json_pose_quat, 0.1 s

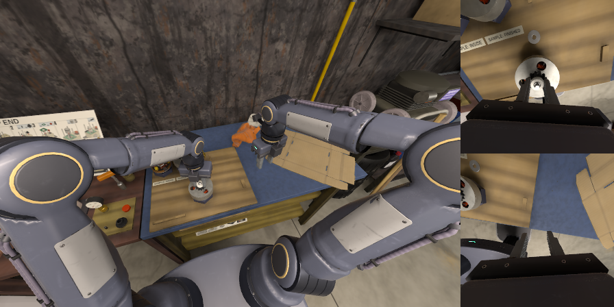R 375 -245 204, 0 0 -100, 26 -96 0, 40. L 414 5 105, -1 0 -100, -34 -94 0, 26. Base. Camera 48 -22 666, 65 -18 -74, -27 -96 0
{"right": {"position": [0.375, -0.245, 0.204], "rotation": [0.001, 0.991, 0.133, -0.002], "gripper": 0.040}, "left": {"position": [0.414, 0.005, 0.105], "rotation": [0.000, -0.985, 0.172, 0.004], "gripper": 0.026}, "base": [0.000, 0.000, 0.000]}

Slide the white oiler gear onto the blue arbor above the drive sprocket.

{"right": {"position": [0.375, -0.246, 0.204]}, "left": {"gripper": 0.040}}
